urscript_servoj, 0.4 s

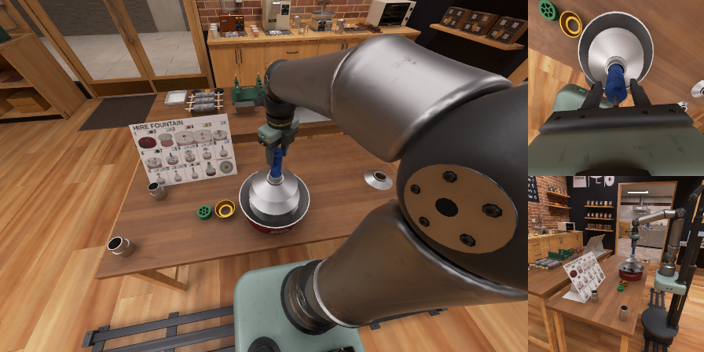R joints -7 -6 -1 115 -1 70 -27, 390 35 327, 0 -1 -100, 55 -83 1, 50. Torso joints 444. Base. Camera 8 138 710, 63 -10 -77, -16 -99 0
servoj([-0.1301, -0.0985, -0.0234, 2.0137, -0.0094, 1.2275, -0.4762])
rq_move(139)
set_torso([0.444])
set_base([0.000, 0.000, 0.0000])

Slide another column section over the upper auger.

servoj([-0.1315, -0.1225, -0.0240, 1.8944, -0.0097, 1.3697, -0.5026])
